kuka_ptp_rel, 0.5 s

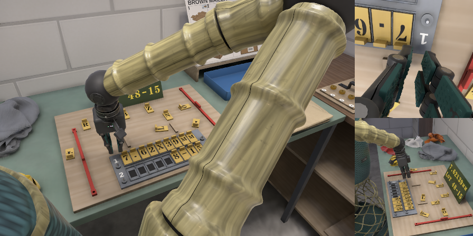R joints 134 26 55 132 -77 -53 64, 529 5 74, 17 8 -98, -48 88 -1, 16. Torso joints 498. Base. Camera -9 -295 632, 78 15 -61, 21 -98 2

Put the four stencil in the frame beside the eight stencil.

PTP_REL {A1 5.93, A2 -17.26, A3 0.30, A4 -3.54, A5 3.50, A6 -0.53, A7 51.72}
